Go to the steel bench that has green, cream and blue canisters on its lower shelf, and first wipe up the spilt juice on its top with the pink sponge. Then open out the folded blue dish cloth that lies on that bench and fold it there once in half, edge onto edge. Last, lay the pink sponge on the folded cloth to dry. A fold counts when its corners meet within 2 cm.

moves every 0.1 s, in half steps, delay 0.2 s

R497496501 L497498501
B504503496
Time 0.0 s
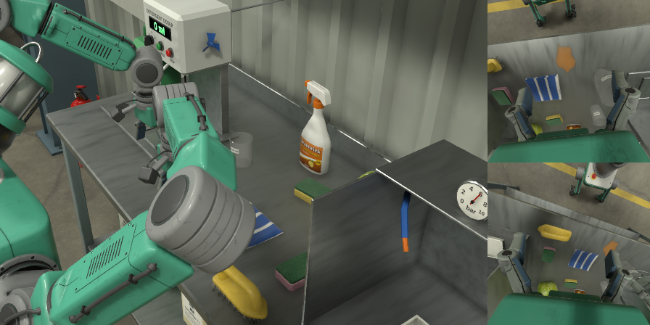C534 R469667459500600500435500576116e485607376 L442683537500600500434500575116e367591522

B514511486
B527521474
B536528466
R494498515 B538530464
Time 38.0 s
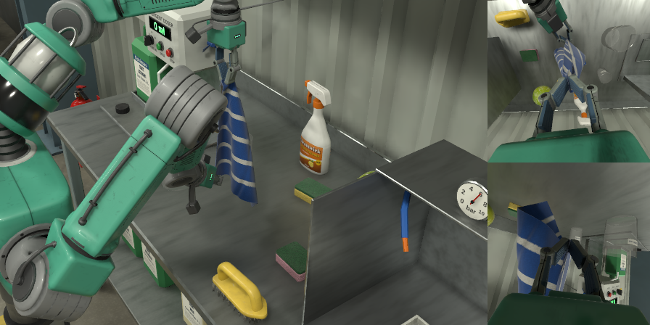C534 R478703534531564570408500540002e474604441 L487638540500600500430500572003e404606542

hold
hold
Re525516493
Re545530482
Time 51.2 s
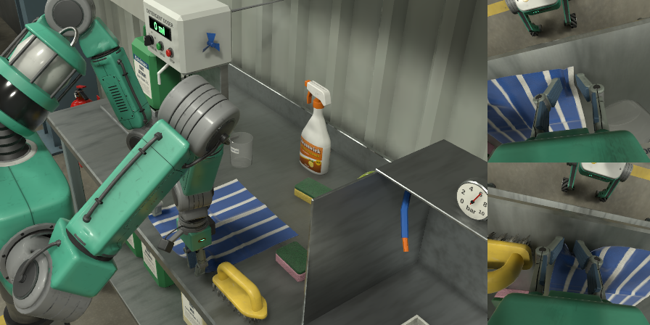C534 R469732489500600500446500584020e479609443 L436732545500600500441500581026e398604553

R528448519500538500500 L524448518500462500500
R540460527500536500500 L535458527500464500500e489498515
R549474535500536500500 L540472535500464500500
R551486536498536499500 L544484537500464500500
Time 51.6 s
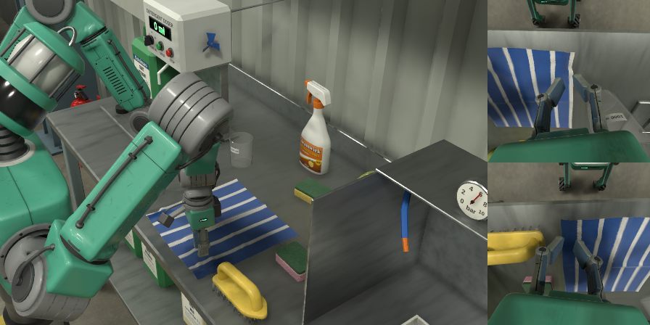C534 R474720492500600501468500595020e477604434 L439720547500600500423500564017e390597554

R553492535498536499500e513520521 L547492539500462500500
R553494535500538500500e516524521 L548492537500462500500
R553494535500538500500e512522523 L548494537500464500500
R551494536501536498500e510522527 L548494537501464498500
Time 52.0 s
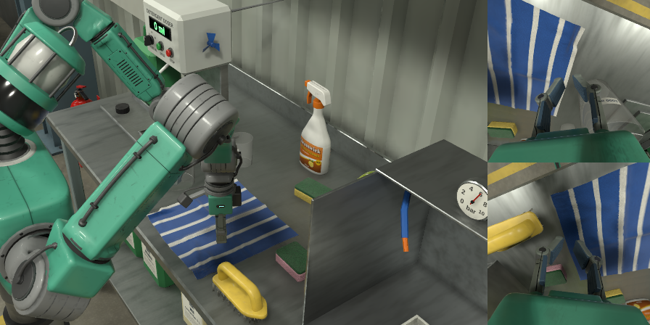C534 R485717500500600500495500600020e479606436 L450717555500600500408500540017e391599556

R551494536501536498500 L545494538501464498500
R553494535501538498500 L545494538501464498500
R553494535501538498500 L547496539500464500500
R551496536501536498500 L548496537500464500500
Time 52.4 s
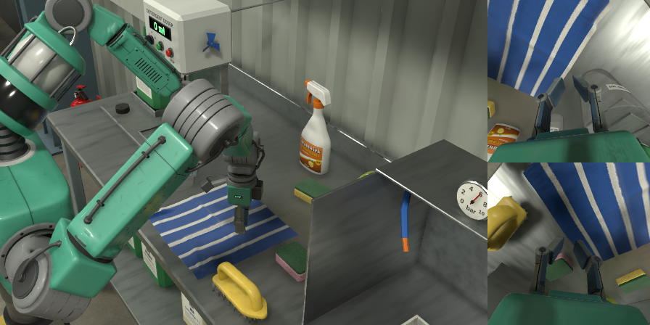C534 R497716507500600500523500597020e481610441 L460716563500600500401500514017e397603556

R552498534500536500500 L546500536501462498500
R551504536500536500497e515542534 L546504536501462498500
R552510534501536498500 L546512536500464500500
R550518533501536498500 L546518533500464500500
